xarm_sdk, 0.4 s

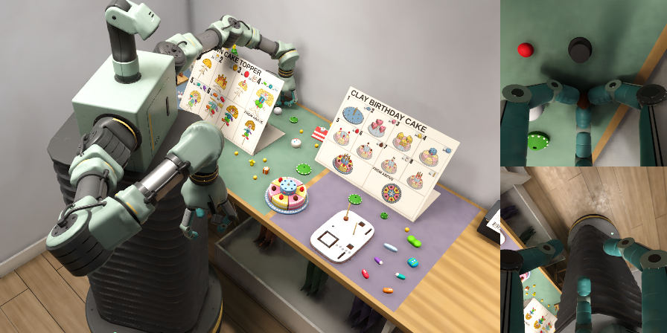R 331 -327 1172, 0 0 -100, -100 -5 0, 53, tips 0 -35 147, 30 17 147, -30 18 146. L 353 700 787, 1 2 -100, -25 97 1, 12, tips 0 14 132, 12 -7 132, -12 -7 131. Base. Camera 552 -1004 2018, -14 72 -68, 97 23 4
right.set_servo_cartesian([331.3, -326.9, 1172.0, -179.8, 0.0, -87.2])
right.set_gripper_position(320)
right.move_thumb(0.0, -34.7, 146.6)
right.move_index(30.2, 17.0, 147.0)
right.move_middle(-29.9, 17.7, 146.4)
left.set_servo_cartesian([353.3, 700.1, 787.3, 179.3, 0.6, -165.6])
left.set_gripper_position(73)
left.move_thumb(0.0, 14.4, 131.6)
left.move_index(12.3, -7.0, 131.8)
left.move_middle(-12.0, -6.9, 131.5)
base.move(0.0, 0.0, 0.0)

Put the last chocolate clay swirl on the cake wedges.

right.set_servo_cartesian([330.8, -327.1, 1172.1, -179.7, 0.0, -87.2])
right.set_gripper_position(317)
right.move_thumb(0.0, -34.5, 146.6)
right.move_index(30.3, 17.0, 147.0)
right.move_middle(-30.1, 17.9, 146.4)
left.set_servo_cartesian([385.8, 650.7, 858.2, 179.3, 0.7, -165.5])
left.set_gripper_position(0)
left.move_thumb(0.0, 12.4, 130.6)
left.move_index(8.7, -5.2, 130.2)
left.move_middle(-8.4, -5.3, 129.6)
